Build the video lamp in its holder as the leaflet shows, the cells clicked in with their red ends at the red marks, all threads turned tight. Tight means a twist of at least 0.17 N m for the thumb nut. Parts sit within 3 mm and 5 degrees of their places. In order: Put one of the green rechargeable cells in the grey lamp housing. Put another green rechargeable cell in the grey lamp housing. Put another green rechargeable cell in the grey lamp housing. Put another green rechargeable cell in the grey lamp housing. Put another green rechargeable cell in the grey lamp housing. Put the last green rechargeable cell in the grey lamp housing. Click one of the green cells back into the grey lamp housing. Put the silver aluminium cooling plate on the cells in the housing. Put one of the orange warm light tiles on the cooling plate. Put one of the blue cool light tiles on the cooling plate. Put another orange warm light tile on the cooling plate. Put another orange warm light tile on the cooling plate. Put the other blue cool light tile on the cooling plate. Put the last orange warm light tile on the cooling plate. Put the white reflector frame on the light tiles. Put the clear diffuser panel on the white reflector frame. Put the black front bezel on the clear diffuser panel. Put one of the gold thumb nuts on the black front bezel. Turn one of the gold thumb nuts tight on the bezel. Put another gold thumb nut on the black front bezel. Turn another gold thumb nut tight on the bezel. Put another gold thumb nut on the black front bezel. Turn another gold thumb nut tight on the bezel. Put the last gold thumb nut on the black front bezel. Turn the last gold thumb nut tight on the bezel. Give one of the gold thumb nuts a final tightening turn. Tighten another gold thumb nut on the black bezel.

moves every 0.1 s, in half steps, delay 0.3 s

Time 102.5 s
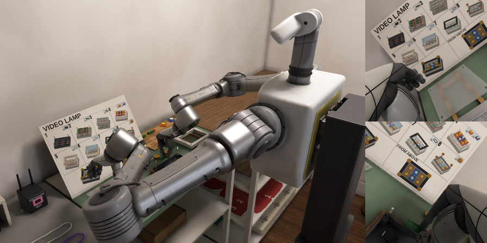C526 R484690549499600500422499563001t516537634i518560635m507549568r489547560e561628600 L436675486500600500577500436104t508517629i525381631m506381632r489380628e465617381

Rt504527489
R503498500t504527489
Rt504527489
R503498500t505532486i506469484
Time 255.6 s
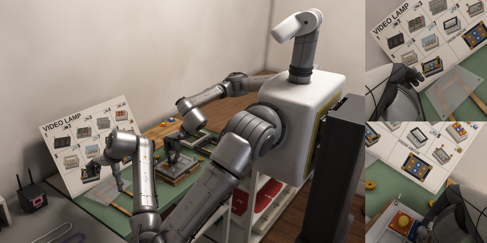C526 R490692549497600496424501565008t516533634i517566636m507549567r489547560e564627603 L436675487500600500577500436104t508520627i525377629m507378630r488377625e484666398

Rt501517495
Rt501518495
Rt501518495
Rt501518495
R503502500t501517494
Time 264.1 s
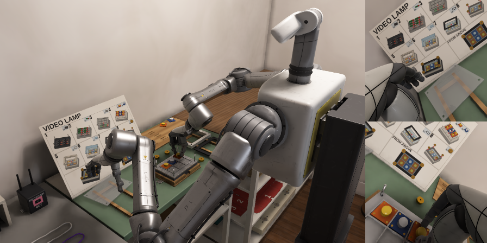C526 R497689557500600500422500563009t515531634i518564636m507548568r489547560e570623608 L436675487500600500577500436104t508520627i525377629m507378630r488377625e484666398

Rt501518495
R502500501500502497500t501518495
R500502503501504493500t501518495
R497504503502504488500t501518495
R497508503502504486500t501518495
R499510504502504488500t501518495
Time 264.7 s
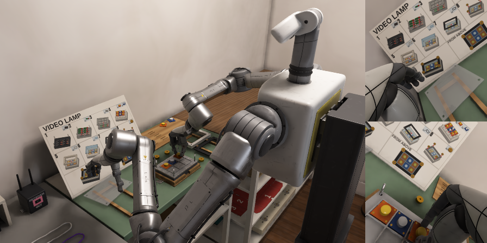C526 R497689557502600500423502564009t515531634i518564636m507548568r489547560e569623608 L436675487500600500577500436104t508520627i525377629m507378630r488377625e484666398

R502508501t501518495
R502504501t501518495
R500500500t501518495
R497498500t501518495
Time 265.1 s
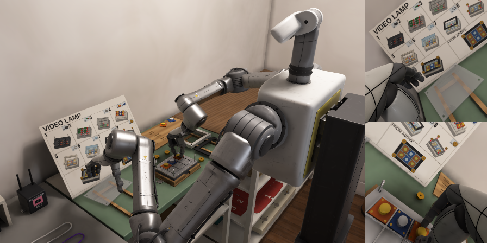C526 R496691557510599501425507566009t515531634i518564636m507548568r489547560e566623606 L435675487500600500577500436104t508520627i525377629m507378630r488377625e484666398

R496498499t501518495
R500500500499500504500t502519494
R504502501500500513500t502519494
R509502502499500517500t502519494
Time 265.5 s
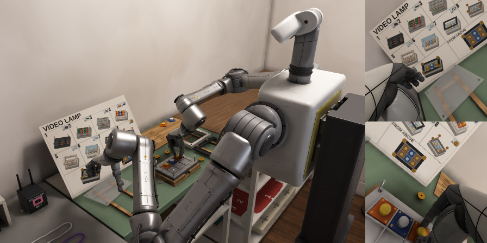C526 R495692557510599501425507566009t515530634i518563636m507548568r489547560e566623605 L436675487500600500577500436104t508520627i525377629m507378630r488377625e484666398

R509502502499500517500t502519495
R507502501498500512500t502519495
Rt502519495
Rt502519495
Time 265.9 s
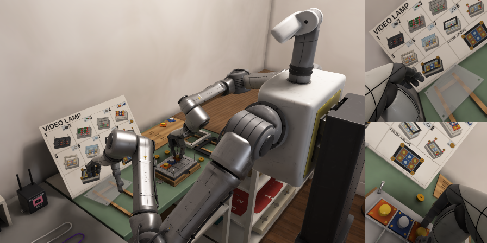C526 R496692557500600500425500566009t515530634i518563636m507548568r489547560e570625607 L436675487500600500577500436104t508520627i525377629m507378630r488377625e484666398

Rt502519494
Rt502519494
Rt502517495i502486494m500500501r500499501
R503500500t500508498i500497498m500498503r500498505
R503498500t499497500i499509500m500500506r500499506
Rt499494500i499513500m500499507r500497508
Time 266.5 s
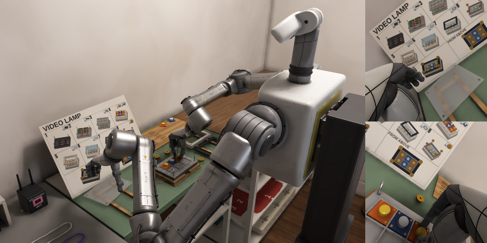C526 R496692557498600500425499566009t515530634i518563636m507548568r489547560e571625608 L436675487500600500577500436104t508520627i525377629m507378630r488377625e484666398

R502490501t499492500i499514501r500498507
R502474501t499495500i499507500m500500502
R504452508t500498500m500500502e505476512
R509434521m500500504e513464519
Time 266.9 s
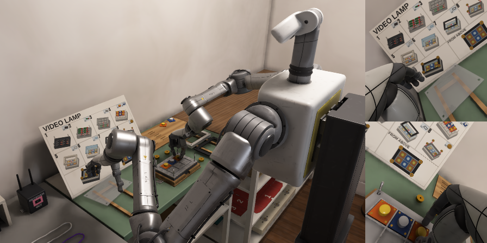C526 R496692558498600500425499566017t515527634i517574635m507547575r489544568e570624608 L436675487500600500577500436104t508520627i525377629m507378630r488377625e484666398

R515438547i500499500e535458530
R522462579t500501500i500499500
R529482611
R536494637
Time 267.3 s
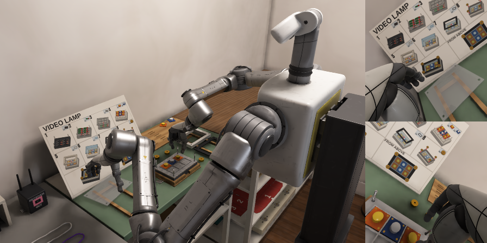C526 R496682561498600500425498566022t514524634i516578635m507547579r489543571e574617612 L436675487500600500577500436104t508520627i525377629m507378630r488377625e484666398

R540498651501500498500
R542498655
R542498658
R541498657500502500500
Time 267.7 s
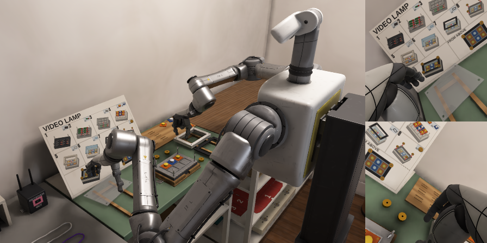C526 R502678586498600500425499566021t514524634i516577635m507547580r489543571e595609621 L436675487500600500577500436104t508520627i525377629m507378630r488377625e484666398

R540502654
R537506646500500500500
R532522624
R525550594
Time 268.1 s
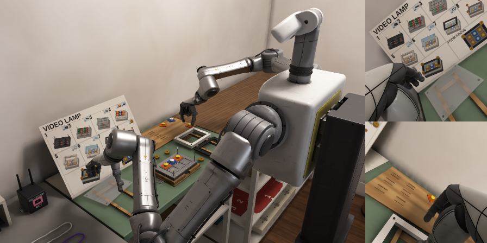C526 R510678619500600500425500566021t514524634i516577635m507547580r489543571e613603624 L436675487500600500577500436104t508520627i525377629m507378630r488377625e484666398

R518562559
R510554529
R504534508
R501516498
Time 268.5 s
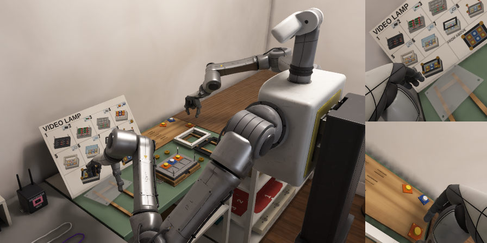C526 R516686644500600500425500566021t514524634i516577635m507547580r489543571e618606623 L436675487500600500577500436104t508520627i525377629m507378630r488377625e484666398

hold
hold
R500498497
R494502500t501503500i500497500
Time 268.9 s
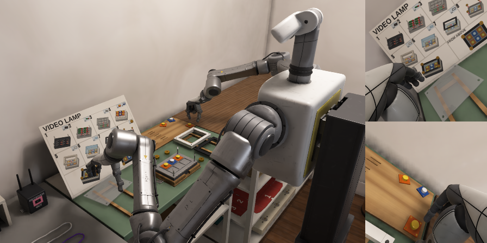C526 R517692647500600500425500566021t514524634i516577635m507547580r489543571e617608623 L436675487500600500577500436104t508520627i525377629m507378630r488377625e484666398

R485508503t501505500i500495500
R478516505500498497500i500495500
R475526505t501504500i500495500
R482528503500498500500t501504500i500495500
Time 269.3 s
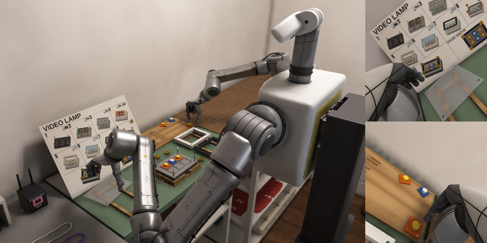C526 R515693647500600500425500566017t515527634i516575635m507547580r489543571e616609623 L436675487500600500577500436104t508520627i525377629m507378630r488377625e484666398

R493524499i500495500
R501512498t500504500i500495500
Rt501504500i501495500
Rt500499500i501494500
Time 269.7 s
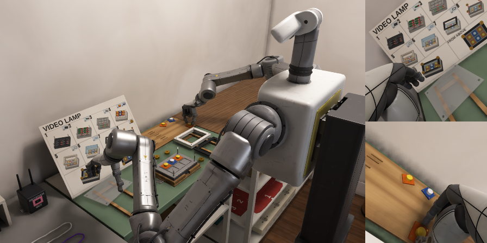C526 R511699648501600499424501565010t515532634i516569636m507547580r489543571e610613622 L436675487500600500577500436104t508520627i525377629m507378630r488377625e484666398

R501502498t500502499i500496499
Rt501509498i502490497m500500498r500501498
Rt502516495i503485494m500500496r500500497
Rt502519494i503483493r500500497
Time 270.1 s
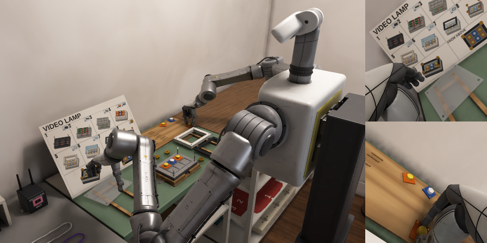C526 R511699648500600500424500565008t515532634i517565636m507547580r489543571e610614622 L436675487500600500577500436104t508520627i525377629m507378630r488377625e484666398

Rt502519494m500500497r500500497
Rt502518495m500500497r500500497
R501492498t502518495m500500497r500500497
R501476498t502518495m500500497r500500497
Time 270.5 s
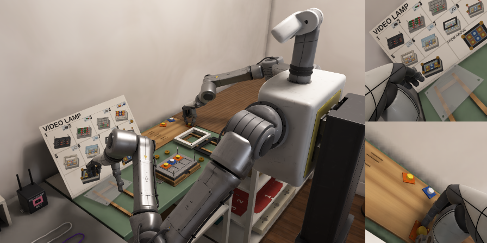C526 R511699648500600500424500565008t516532634i517566636m507547576r489543568e610614622 L436675487500600500577500436104t508520627i525377629m507378630r488377625e484666398

R501446493t502518495m500500497r500501497
R500418484t502518494m500500497r500501497
R497412466t502518494m500500497r500501497
R491426443t502518494m500501497r500501498
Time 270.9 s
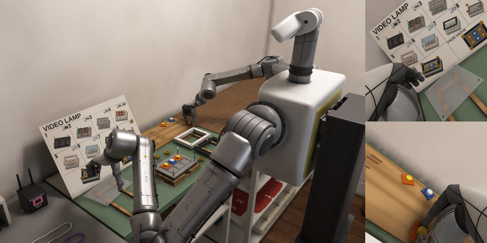C526 R511694648500600500424500565008t516532634i517566635m507547572r489544564e611611623 L436675487500600500577500436104t508520627i525377629m507378630r488377625e484666398

R484452413t502518495
R479476385t502518495r500502499
R474492360t502518495
R471498345t502518495
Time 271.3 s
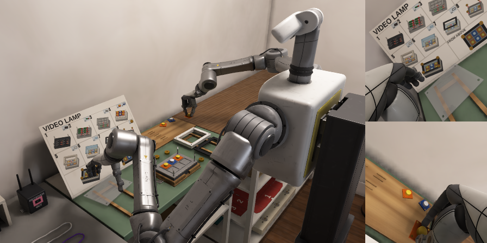C526 R509679636500600500424500565008t516533634i517566636m507548568r489545561e613603624 L436675487500600500577500436104t508520627i525377629m507378630r488377625e484666398

R470500336500498500500t502518494
R470498334t502518494
R470498334t502518494
R472500335500498497500t502518495
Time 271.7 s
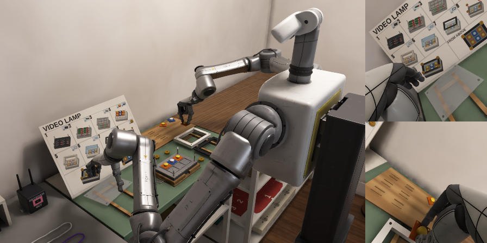C526 R504679605500600500424500565008t516533634i517566636m507548568r489547560e602606622 L436675487500600500577500436104t508520627i525377629m507378630r488377625e484666398

R472500335t502518495
R472498338t502518495e375540437
R474498350t502518494e385540429
R477500369t502518494
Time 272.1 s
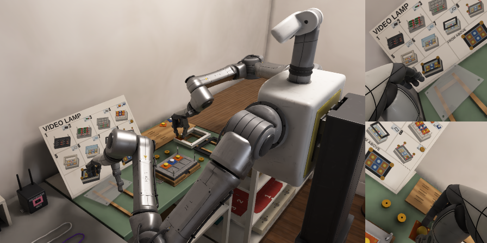C526 R497679570500600500423500564008t516533634i517566636m507548568r489547560e578612615 L436675487500600500577500436104t508520627i525377629m507378630r488377625e484666398

R484510395t502518494
R491530424t502518495
R495544454t502518495
R498544477t502518495
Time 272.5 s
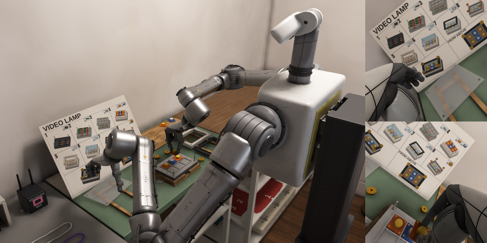C526 R492679541501600500423500564008t516533634i517566636m507548568r489547560e556619600 L435675487500600500577500436104t508520627i525377629m507378630r488377625e484666398

R501532493t502518494
Rt502518494
R503502500t502518494
R503498500t502518495
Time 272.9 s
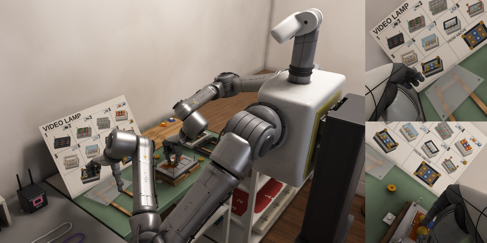C526 R491688535501600500423501564008t516533634i517566636m507548568r489547560e552625594 L436675487500600500577500436104t508520627i525377629m507378630r488377625e484666398

Rt502518495
R503500503496500502500t502518495
R505502504490500502500t502518494
R505504504484500500500t502518494
R505508504480500499500t502518494
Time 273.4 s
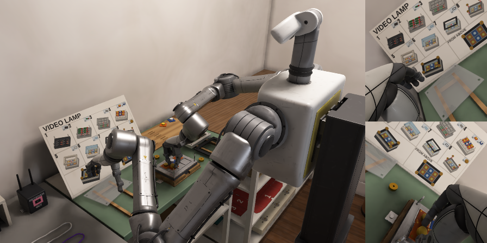C526 R491689535501600500423501564008t516533635i517566636m507548568r489547560e553625594 L436675487500600500577500436104t508520627i525377629m507378630r488377625e484666398

R503510505483500501500t502518495
R503508503490500502500t502518495e521518510
R503504503t502518495
R503502503t502518494
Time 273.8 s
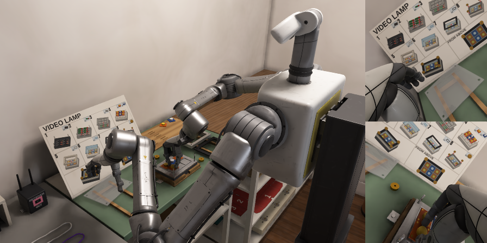C526 R491690535501599488423508563008t516533634i517566636m507548568r489547560e558628598 L436675487500600500577500436104t508520627i525377629m507378630r488377625e484666398

R502498504t502518494
R503498505t502518494
R502500504504500501500t502518494i503482494
R501502498512500502500t502518494
